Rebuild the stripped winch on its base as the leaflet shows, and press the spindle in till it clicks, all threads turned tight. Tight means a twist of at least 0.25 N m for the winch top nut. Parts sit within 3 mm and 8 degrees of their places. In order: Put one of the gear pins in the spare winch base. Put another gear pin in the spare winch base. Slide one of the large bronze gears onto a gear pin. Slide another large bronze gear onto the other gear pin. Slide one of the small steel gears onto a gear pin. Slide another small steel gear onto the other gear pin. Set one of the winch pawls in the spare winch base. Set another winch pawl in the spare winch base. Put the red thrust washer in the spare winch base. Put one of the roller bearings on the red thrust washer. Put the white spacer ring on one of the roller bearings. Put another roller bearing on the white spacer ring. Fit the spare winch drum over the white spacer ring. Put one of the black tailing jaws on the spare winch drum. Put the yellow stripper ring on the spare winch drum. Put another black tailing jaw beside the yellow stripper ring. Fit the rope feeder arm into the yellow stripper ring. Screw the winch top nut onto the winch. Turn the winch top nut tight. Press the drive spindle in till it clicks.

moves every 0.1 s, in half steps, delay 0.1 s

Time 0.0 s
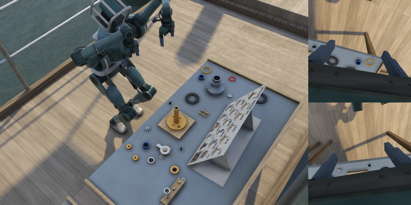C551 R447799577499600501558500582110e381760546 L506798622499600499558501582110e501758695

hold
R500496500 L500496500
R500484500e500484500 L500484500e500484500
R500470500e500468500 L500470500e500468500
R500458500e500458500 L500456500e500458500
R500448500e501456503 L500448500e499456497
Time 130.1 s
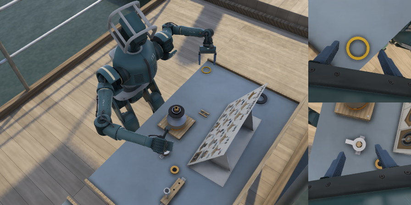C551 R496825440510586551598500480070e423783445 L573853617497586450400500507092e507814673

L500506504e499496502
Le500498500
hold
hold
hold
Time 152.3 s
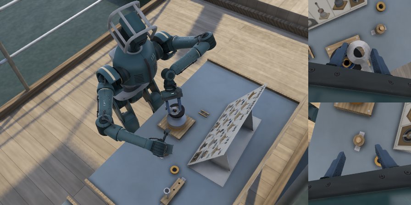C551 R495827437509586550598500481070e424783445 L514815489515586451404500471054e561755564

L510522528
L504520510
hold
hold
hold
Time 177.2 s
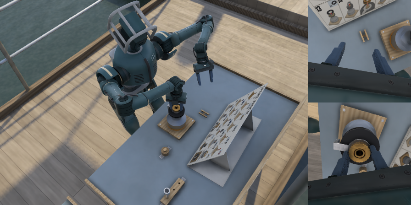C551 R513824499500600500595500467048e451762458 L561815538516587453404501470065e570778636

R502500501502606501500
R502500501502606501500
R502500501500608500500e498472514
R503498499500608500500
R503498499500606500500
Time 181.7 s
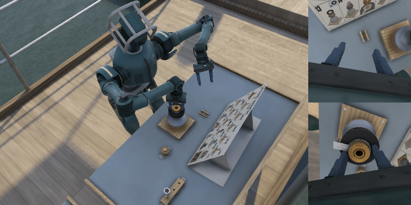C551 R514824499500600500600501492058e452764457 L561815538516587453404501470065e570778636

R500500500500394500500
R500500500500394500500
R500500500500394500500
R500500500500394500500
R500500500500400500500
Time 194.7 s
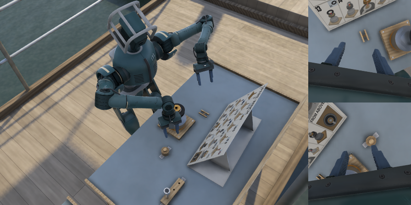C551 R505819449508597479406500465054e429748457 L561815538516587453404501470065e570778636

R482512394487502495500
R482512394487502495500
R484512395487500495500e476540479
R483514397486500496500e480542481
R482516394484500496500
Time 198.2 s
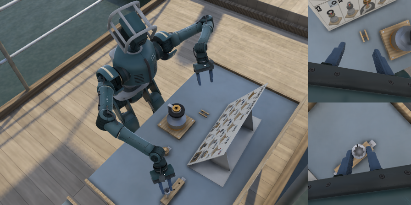C551 R498838382518587453406500465031e427774447 L561815538516587453404501470065e570778636

hold
R500482500
R499466502
R501456507
R502458520e491472505
R506456546e483462508
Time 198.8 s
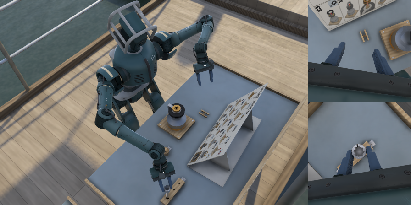C551 R498831383518587454406501465031e426772447 L561815538516587453404501470065e570778636

R508456573e476458510
R512458590e478460510
R515460598e484460513
R514462599
R513464601
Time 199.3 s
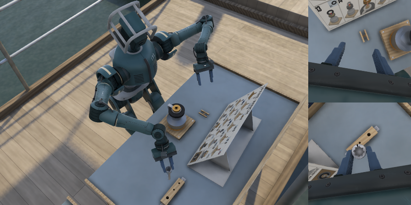C551 R501820405517587453406500465031e420761450 L561815538516587453404501470065e570778636

R515464602
R515464602
R514466604
R515466602e518460523
R515468602
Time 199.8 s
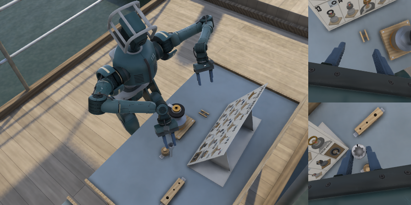C551 R504811433517587453406500465031e421752454 L561815538516587453404501470065e570778636

R515468602
R515468602
R515468602
R514468604
R515468602e539462541
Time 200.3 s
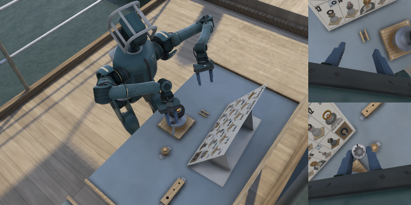C551 R508802461517587453406499465031e429742461 L561815538516587453404501470065e570778636

R515470602e541462546
R515472602e541466548
R514474604e542468550
R514476599e543472553
R511486581e536480543
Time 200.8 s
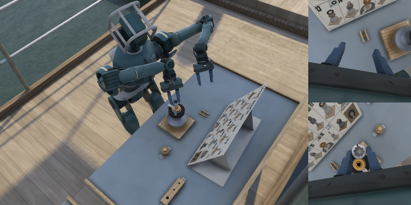C551 R512795489516587453406499465031e440732474 L561815538516587453404501470065e570778636

R508498558e526488531
R505500530
hold
hold
hold
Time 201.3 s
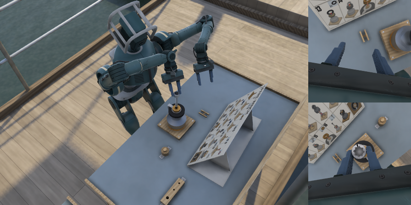C551 R513794499516587453406499466031e447729482 L561815538516587453404501470065e570778636

hold
hold
R498500499
hold
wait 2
R500512500
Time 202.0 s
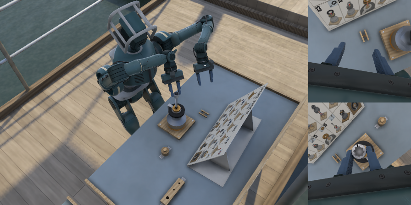C551 R513794499516587453406499465031e446729481 L561815538516587453404501470065e570778636

R498522499
R498524499501500498500
R500518500
R500512500
hold
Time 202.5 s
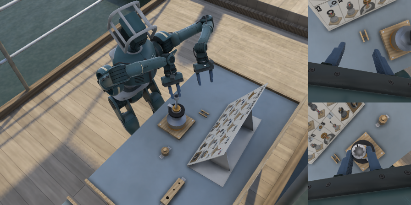C551 R513799499517587453406500466031e447730480 L561815538516587453404501470065e570778636

hold
hold
R498518499
R500540500
R500554500
R500556500
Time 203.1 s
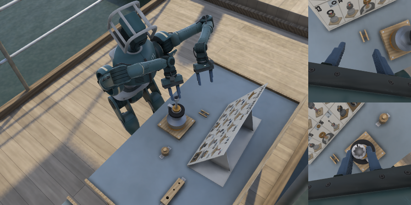C551 R513804499517587453406500466031e449732480 L561815538516587453404501470065e570778636

R499560502
R499556502
R499544502
R498530499
R500522500
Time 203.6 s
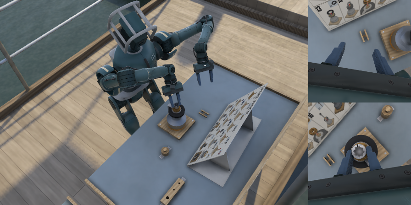C551 R513819499517587453406499466031e456737479 L562815538516587453404501470065e570778636

R500518500
R497526501e511506505
R497534501e512508503
hold
R498530499
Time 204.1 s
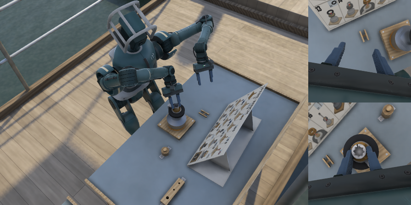C551 R513821499518585451406500466032e458737480 L561815539516587453404501470065e570778636

hold
hold
R498520499
R498512499
R498502499
R498494499
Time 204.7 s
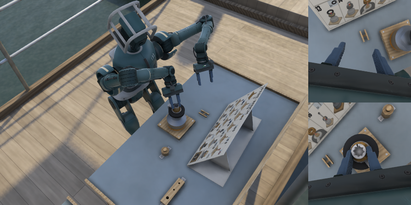C551 R513821499517586451406499466032e457737480 L561816538516587453404501470065e570778636

R498492499
hold
hold
hold
R498492499500500500510
hold
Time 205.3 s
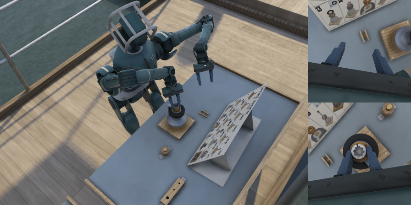C551 R513821499517587453406499465032e457737479 L562815538516587453404501470065e570778636

hold
hold
hold
hold
R496484509
R493468517
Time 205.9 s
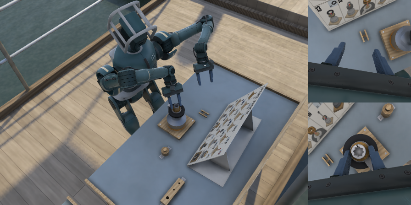C551 R513820499517587453406499465042e456737479 L561815538516587453404501470065e570778636

R486464513
R478470500500500500509
R460480472
R445486446
R436492431
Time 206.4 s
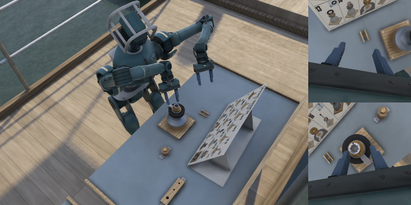C551 R507812499517587453406499465051e449733478 L562815538515587453404501470065e570778636

R432496425e406506456
R431500423
R433502424
R434504420
R434504420
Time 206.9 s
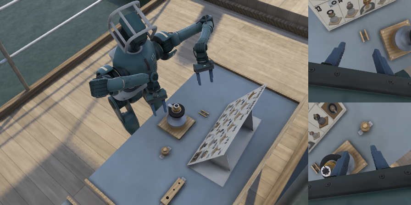C551 R489812479518587454406500465051e422737465 L561815538515587453404501470065e570778636

R436506421499502502500e393548476
R439510424e402554485
R454514439e426558484
R471516455e454554485
R489510476
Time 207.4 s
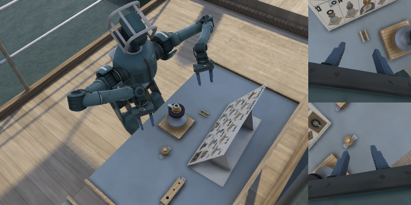C551 R473814459517587454406500465051e395752458 L561815538515587453404501471065e570778636

hold
R500500500
hold
hold
hold
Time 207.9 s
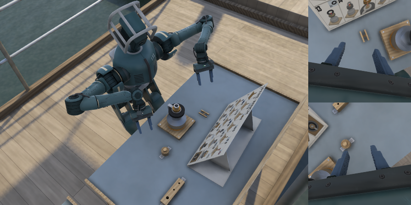C551 R471815456517587454406500465051e392755457 L561815538516587453404501470065e570778636

hold
hold
hold
hold
hold
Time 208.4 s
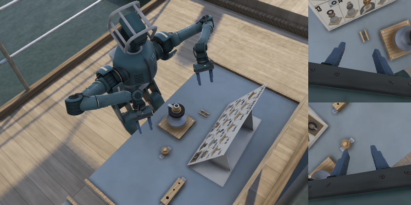C551 R471815456517587454406500465051e392755457 L561815538516587453404501470065e570778636

done
